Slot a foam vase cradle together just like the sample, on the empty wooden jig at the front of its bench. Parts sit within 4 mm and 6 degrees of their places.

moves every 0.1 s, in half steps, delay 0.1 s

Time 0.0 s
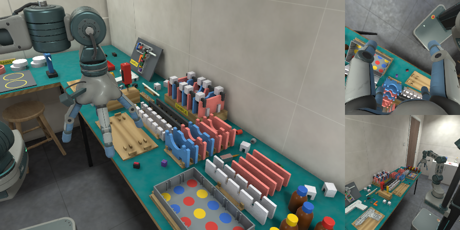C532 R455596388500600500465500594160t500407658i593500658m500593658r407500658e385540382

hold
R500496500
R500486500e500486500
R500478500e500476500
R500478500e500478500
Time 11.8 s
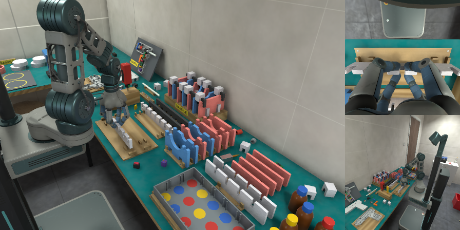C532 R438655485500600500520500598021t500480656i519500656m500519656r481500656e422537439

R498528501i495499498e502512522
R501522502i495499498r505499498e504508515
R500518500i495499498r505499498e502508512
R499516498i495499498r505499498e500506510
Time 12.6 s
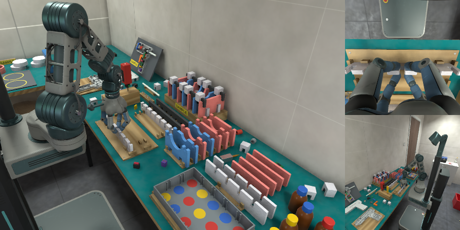C532 R438663486500600500519500598021t500480656i519500656m500519656r481500656e422540445

Ri496499498m500496498r504499498
R499500498t500501499i499500499m500499499r501500499
Rt500499500i501500500m500501500r499500500
Rt500496500i503500500m500503500r497500500
Rt500495500i505500500m500505500r495500500
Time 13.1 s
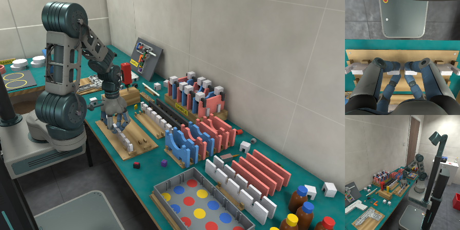C532 R438663485500600500519500598022t500479656i520500656m500520656r480500656e422540445

Rt500491501i509500501m500509501r490500501
Ri509500501m500509501r491500501
Rt500496501i506500501m500506501r494500501
R500496500i502500500m500502500
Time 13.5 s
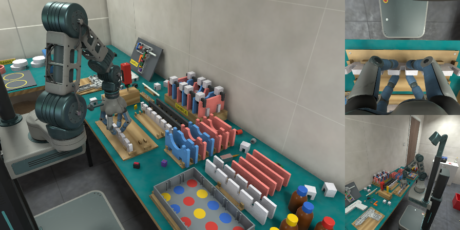C532 R438663485500600500519500598038t500471657i528500657m500528657r472500657e422540445

R501478502
R507458505
R532452520
R562458540
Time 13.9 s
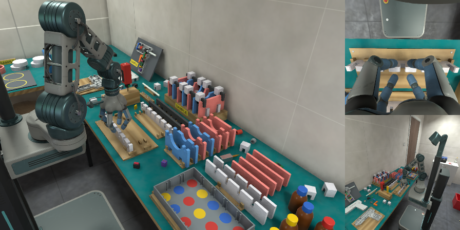C532 R439658486500600500519500598041t500470657i530500657m500530657r470500657e421539441

R583476553
R591492560
R592500561
R593500563
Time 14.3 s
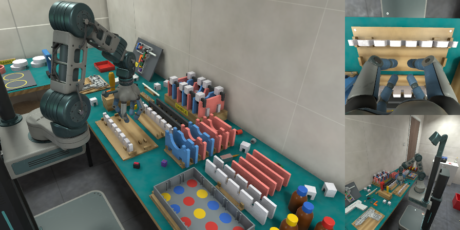C532 R454652496500600500519500598041t500470657i530500657m500530657r470500657e428540448

R595500562
R591502560502502499500e553536552
R574508548
R552514532
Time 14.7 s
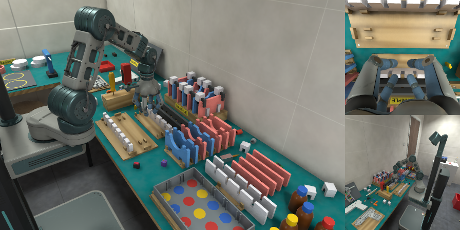C532 R474652509499600500519500598041t500470657i530500657m500530657r470500657e440547460

R525512518
R508508506
hold
hold
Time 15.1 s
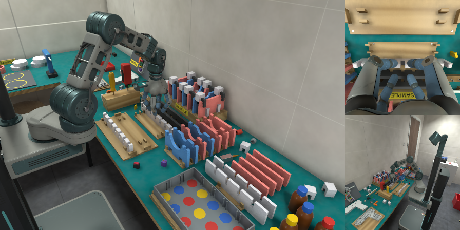C532 R481655514499600500520500598041t500470657i530500657m500530657r470500657e445550465

hold
R499516498
R499532498
R500538500
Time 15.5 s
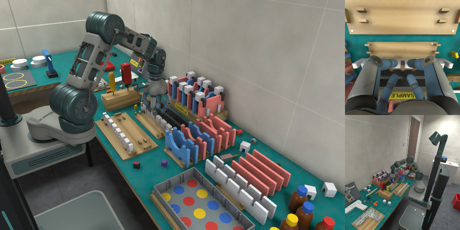C532 R481656513500600500520500598041t500470657i530500657m500530657r470500657e445551465

R500530500
R500518500
R500508500
hold
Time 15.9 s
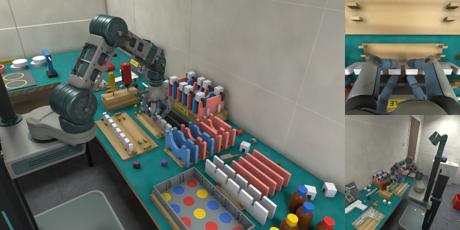C532 R481662513500600500520500598041t500470657i530500657m500530657r470500657e447553468

hold
R500500500
hold
Rt500505500i496500500m500496500r505500500
hold
Rt500505500i496500500m500496500
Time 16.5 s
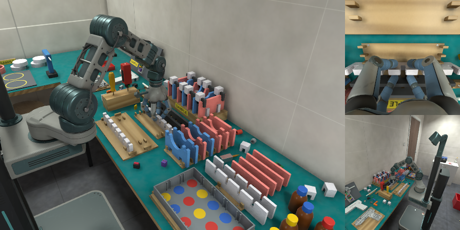C532 R481663513500600500520500598037t500472657i528500657m500528657r472500657e447553468

Rt500505500i496500500m500496500r505500500
Rt500505500i496500500m500496500r505500500
Rt500505500i496500500m500496500r505500500
Rt500499500i496500500m500496500r499500500
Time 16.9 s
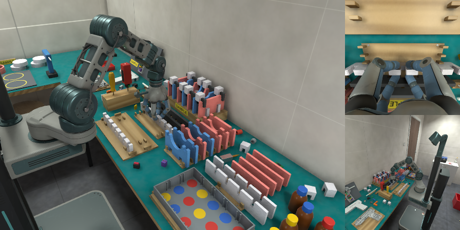C532 R481663513500600500520500598027t500478658i524500657m500524657r477500658e447553468

Ri495500500m500501500r499500500
Rt500504499i497500499m500497499r505500498
Rt500508497i493500496m500492496r511500496
R500496500t500508497i492500495m500490496r512500495
R500478500r510500496
R496458498i493500497m500493497
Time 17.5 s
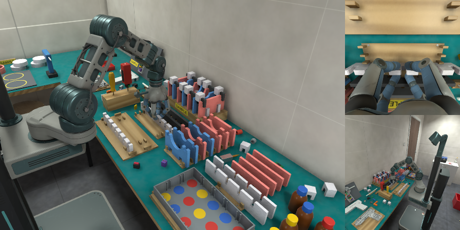C532 R481662513500600500520500598022t500480657i520500656m500521657r479500657e447553468

R473454483
R447464464r507500497
R429480452
R421492448
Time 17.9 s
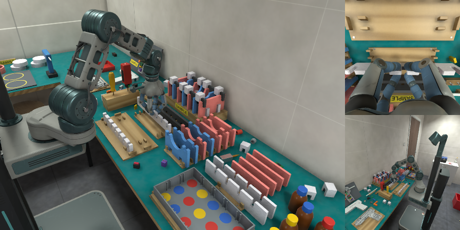C532 R476654510500600500520500598020t500481656i519500656m500520656r480500657e441547461

R420500447
R423500447
R437506459i496500498
R456510472498500501500
